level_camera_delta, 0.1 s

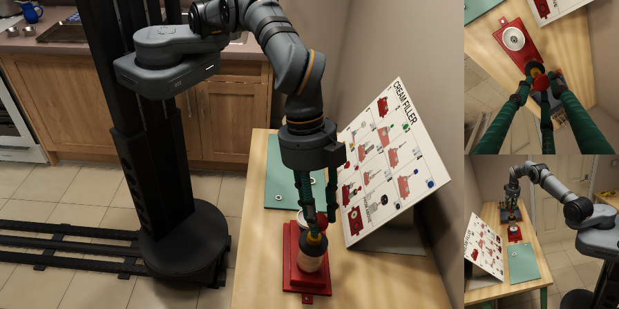R 156 546 423, 18 95 -26, 98 -15 13, 40. Base. Camera 1615, -2 66 75, 100 2 0

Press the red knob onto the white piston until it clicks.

R499506499500500500491 B500500500
